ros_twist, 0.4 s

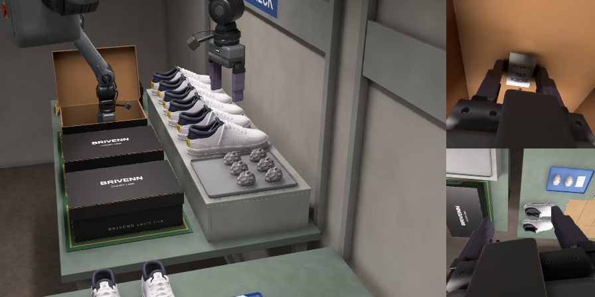R 331 -489 521, 0 0 -100, 0 -100 0, 94. L 361 499 17, 0 0 -100, 26 97 0, 55. Base. Camera -411 -1692 1004, 47 78 -42, 85 -52 0

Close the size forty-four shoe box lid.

right_twist: {linear: {x: 0.000, y: 0.000, z: 0.000}, angular: {x: 0.00, y: 0.00, z: 0.00}}
right_gripper: {position: 0.094}
left_twist: {linear: {x: 0.000, y: 0.000, z: 0.037}, angular: {x: 0.00, y: 0.00, z: 0.00}}
left_gripper: {position: 0.094}
cmd_vel: {linear: {x: 0.000, y: 0.000}, angular: {z: 0.000}}
